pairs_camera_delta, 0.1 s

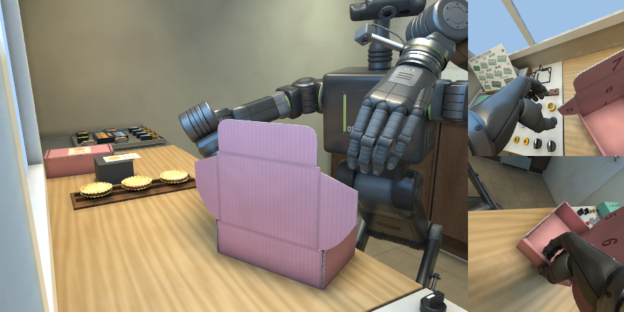R 15 129 815, -8 94 33, 91 21 -37, 14, tips 17 32 123, 22 63 125, 6 60 125, -12 55 121, -28 58 109. L 194 1 545, -18 93 31, 62 -14 77, 52, tips 15 -14 124, 21 -80 126, 4 -80 125, -13 -81 122, -27 -83 109. Base. Camera 1223, -3 -97 -24

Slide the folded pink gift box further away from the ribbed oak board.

R: grip=+14 thumb thumb_x=-1 thumb_y=-6 thumb_z=+1 index index_x=-1 index_y=+6 index_z=+0 middle middle_x=-2 middle_y=+8 middle_z=+0 ring ring_x=+0 ring_y=+13 ring_z=+1 little little_x=+0 little_y=+9 little_z=+0 | L: position x=+0 y=+0 z=+0 thumb thumb_x=+0 thumb_y=+0 thumb_z=+0 index index_x=+0 index_y=+0 index_z=+0 middle middle_x=+0 middle_y=-1 middle_z=+0 ring ring_x=+0 ring_y=+0 ring_z=+0 little little_x=+0 little_y=+0 little_z=+0 | base forward=+0 left=+0 turn_left=+0.0
